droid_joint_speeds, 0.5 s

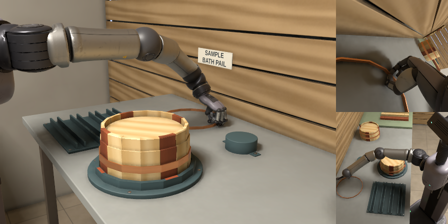R joints 95 52 45 48 -96 -76 116, 481 -552 -11, 0 -2 -100, -44 -90 2, 0, tips 15 32 90, 16 44 91, 5 37 56, -8 34 51. Torso joints 724. Base. Camera -642 -642 380, 93 22 -29, 23 -97 0

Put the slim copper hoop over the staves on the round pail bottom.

[0.16, 0.17, 0.08, 0.07, 0.13, 0.00, -0.20, 1.00, 0.000, 0.001, -0.002, 0.000, -0.002, -0.002, 0.000, 0.001, -0.006, 0.000, 0.000, -0.002, 0.000, 0.000, 0.000, 0.000]
